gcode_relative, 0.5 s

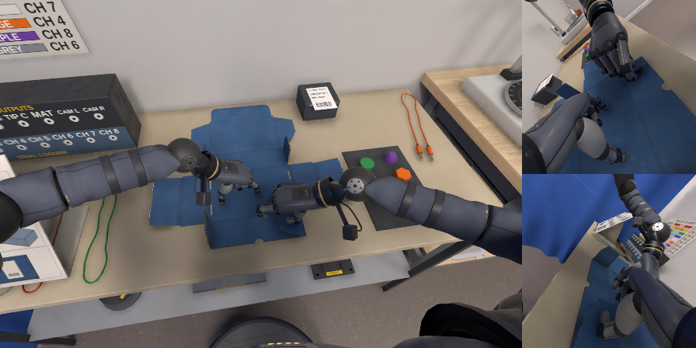R 397 -90 30, 6 33 -94, 18 92 34, 29, tips 17 17 107, 16 77 108, 6 44 74, -10 40 66, -21 39 59. L 488 -10 16, 0 0 -100, -16 99 0, 57, tips 15 2 125, 15 -96 126, 6 -44 74, -10 -40 66, -22 -39 60. Camera 121 -11 616, 58 -9 -81, -15 -99 0

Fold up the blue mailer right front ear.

T1 G91 G1 X0.1 Y5.2 Z-12.5
T1 M100 (thumb) -1.1 -0.2 0.0
T2 G91 G1 X0.0 Y0.0 Z0.0 A0.0 B0.0 C0.0 S39.9
T2 M100 (thumb) 0.8 0.8 -0.4
